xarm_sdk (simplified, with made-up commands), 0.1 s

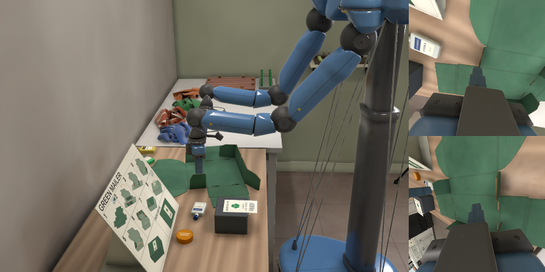R 596 -137 115, 14 52 -84, 17 -85 -50, 0. L 619 107 98, 0 -5 -100, 7 -100 5, 0. Base. Camera 617 1572 871, -2 -92 -39, -100 4 -4
right.set_servo_cartesian([595.8, -136.6, 115.2, -149.3, -12.3, 4.3])
right.set_gripper_position(0)
left.set_servo_cartesian([618.8, 107.2, 97.5, 177.2, 0.3, 3.7])
left.set_gripper_position(0)
base.move(0.0, 0.0, 0.0)

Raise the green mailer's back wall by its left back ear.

right.set_servo_cartesian([563.3, -86.7, 113.2, -146.2, -12.1, 4.1])
left.set_servo_cartesian([619.9, 100.5, 98.2, 180.0, 1.8, 4.3])
